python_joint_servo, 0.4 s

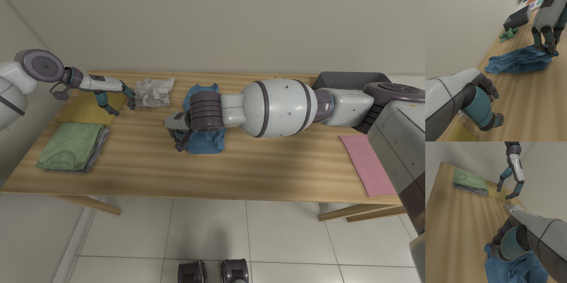R joints 94 35 -88 128 40 -68 52, 539 84 877, 1 0 -100, 71 71 1, 0, tips 21 48 154, 31 63 155, 6 60 155. L joints 81 67 -59 104 92 -57 -26, 695 321 910, 0 0 -100, -58 81 0, 41, tips 21 -27 153, 29 -89 154, 6 -88 154. Torso joints 444. Base. Head -5 57. Camera 203 -5 1385, 54 -4 -84, -8 -100 0
right.servo_j([1.648, 0.609, -1.533, 2.233, 0.702, -1.191, 0.911])
right.gripper.move(0.000)
right.move_thumb(0.021, 0.048, 0.154)
right.move_index(0.031, 0.063, 0.155)
right.move_middle(0.006, 0.060, 0.155)
left.servo_j([1.413, 1.169, -1.031, 1.816, 1.598, -0.988, -0.449])
left.gripper.move(0.041)
left.move_thumb(0.021, -0.027, 0.153)
left.move_index(0.029, -0.089, 0.154)
left.move_middle(0.006, -0.088, 0.154)
torso.move(0.444)
base.move(0.000, 0.000, 0.000)
head.move(-0.080, 1.000)

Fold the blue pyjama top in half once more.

right.servo_j([1.607, 0.634, -1.568, 2.227, 0.638, -1.148, 0.913])
right.move_thumb(0.025, 0.080, 0.141)
right.move_index(0.028, 0.042, 0.146)
right.move_middle(0.007, 0.052, 0.150)
left.servo_j([1.411, 1.169, -1.031, 1.815, 1.599, -0.986, -0.451])
left.move_thumb(0.021, -0.028, 0.153)
left.move_index(0.030, -0.088, 0.154)
left.move_middle(0.006, -0.089, 0.154)
head.move(-0.077, 1.000)
